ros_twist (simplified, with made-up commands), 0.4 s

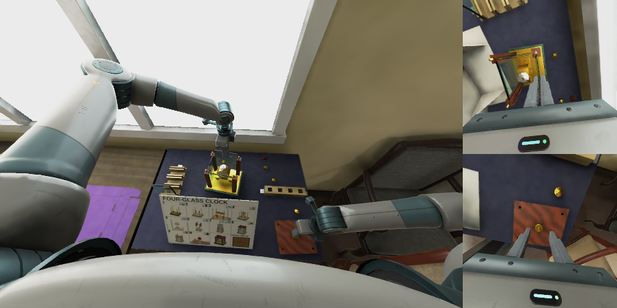R 265 -299 866, 0 0 -100, 9 -100 0, 50. L 584 62 998, 0 0 -100, 99 -15 0, 5. Base. Camera 129 3 1637, 58 4 -81, 7 -100 0

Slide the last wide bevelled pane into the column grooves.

right_twist: {linear: {x: 0.000, y: 0.000, z: 0.000}, angular: {x: 0.00, y: 0.00, z: 0.00}}
right_gripper: {position: 0.050}
left_twist: {linear: {x: -0.001, y: 0.002, z: -0.076}, angular: {x: 0.00, y: 0.00, z: 0.00}}
left_gripper: {position: 0.000}
cmd_vel: {linear: {x: 0.000, y: 0.000}, angular: {z: 0.000}}
